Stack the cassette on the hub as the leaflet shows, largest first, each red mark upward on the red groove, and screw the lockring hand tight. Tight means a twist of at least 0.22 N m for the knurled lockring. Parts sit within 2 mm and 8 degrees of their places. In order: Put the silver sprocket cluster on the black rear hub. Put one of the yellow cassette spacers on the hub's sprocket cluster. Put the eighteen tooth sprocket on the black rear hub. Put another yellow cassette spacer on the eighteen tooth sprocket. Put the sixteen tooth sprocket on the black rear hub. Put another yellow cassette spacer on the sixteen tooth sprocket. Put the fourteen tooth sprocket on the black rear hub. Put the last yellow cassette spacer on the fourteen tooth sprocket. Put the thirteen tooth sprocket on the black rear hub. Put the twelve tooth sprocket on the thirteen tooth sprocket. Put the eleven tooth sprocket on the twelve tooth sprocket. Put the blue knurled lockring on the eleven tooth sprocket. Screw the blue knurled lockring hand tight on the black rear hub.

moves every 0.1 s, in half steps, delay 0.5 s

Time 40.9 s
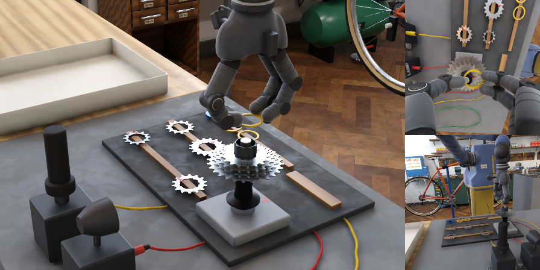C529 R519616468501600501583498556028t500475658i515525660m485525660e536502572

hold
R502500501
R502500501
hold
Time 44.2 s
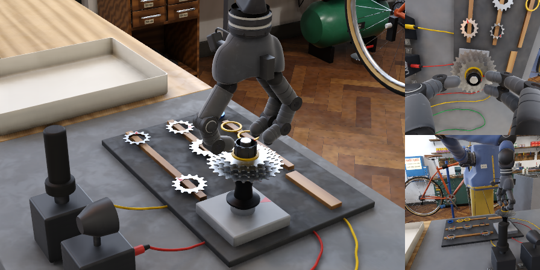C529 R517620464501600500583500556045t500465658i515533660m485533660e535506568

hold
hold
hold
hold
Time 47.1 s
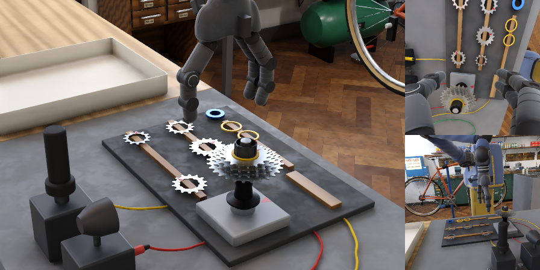C529 R511618495500600499582500557107t500431677i515561678m485561678e532502596

R496550532t500509500i500495500m500495500
R500536521t500511500i500495500m500495500
R500524515t500512500i500496500m500496500
R500510506t500512500
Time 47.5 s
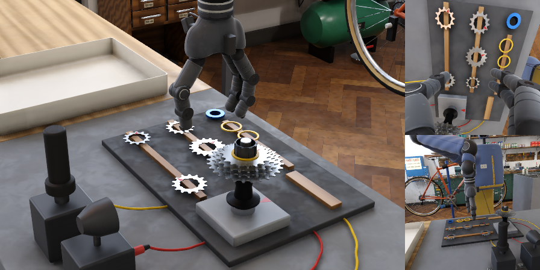C529 R506633513501600500582500557083t500441677i515546678m485546678e530510612

Rt500504499i500495499m500495499
Rt500503500i500499500m500499500
Rt500505499i500497499m500497499
R504498499t500503500i500501500m500501500
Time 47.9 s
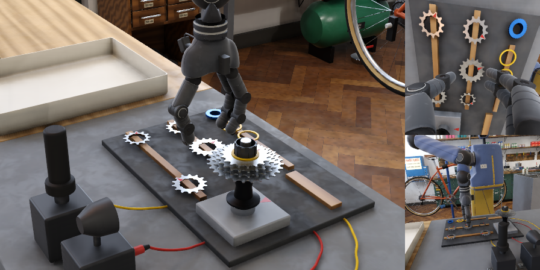C529 R505644520501600500582500558062t500454677i515538678m485538678e528517618

R502510499t500501500
R502524501
R502522501
R502512499
R502502499
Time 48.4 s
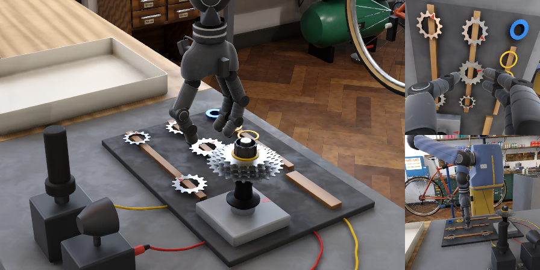C529 R505645520501600500582500558048t500463677i515534678m485534678e528518619

hold
R504500499
hold
Rt500504500
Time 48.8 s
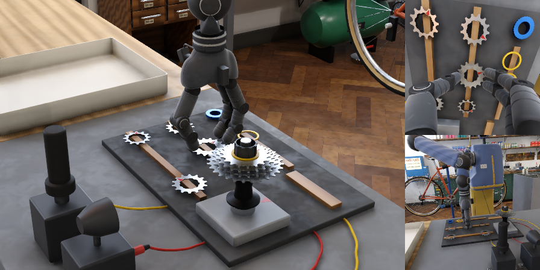C529 R505650520501600500582499557048t500464676i515534678m485534678e527520618

hold
Rt500505500
R504498501t500505500
R504494501t500501500i500499500m500499500
R502492501t500504499i500496500m500496500
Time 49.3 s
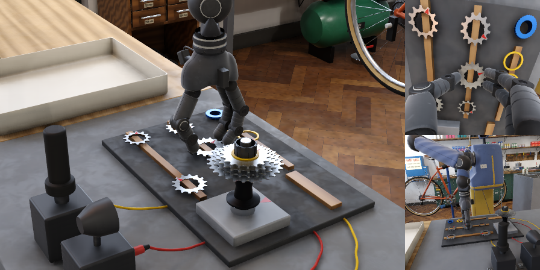C529 R505650520500600500582500557048t500464676i515534678m485534678e527521618

R502488499t500504498
R502480499t500506498i500495499m500495499
R504472499t500507499i500494499m500494499
R504464499t500508499e504482499
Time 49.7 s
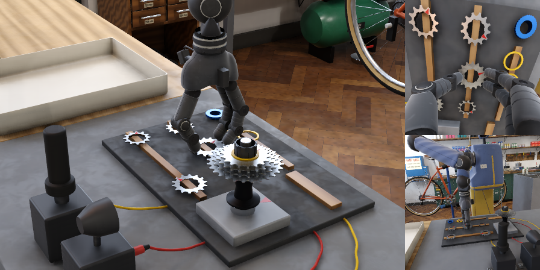C529 R505650520500600500582500558044t500468677i515535678m485535678e527520618

R502460501t500508498i500493499m500493499
R502472501t500509497i500493498m500492498
Rt500510497i500492498
R502498499
